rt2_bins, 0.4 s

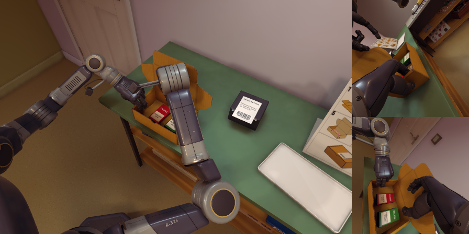R 577 -13 1022, 14 8 -99, 64 75 15, 48, tips 15 15 124, 24 78 125, 6 78 125, -10 40 66, -22 39 59. L 551 120 866, 21 -20 -96, -2 98 -21, 3, tips 13 -38 124, 21 -56 125, 5 -57 126, -10 -43 56, -22 -41 51. Base. Camera 174 -384 1598, 46 38 -80, 60 -80 -3

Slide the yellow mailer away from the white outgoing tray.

0 156 131 176 137 133 26 162 128 132 128 128 122 128 128 123 128 128 128 128 128 128 128 128 128 128 128 128 128 255 128 128 128 128 128 128 128 128 128 128 128 128 128 128 128 128 128 128
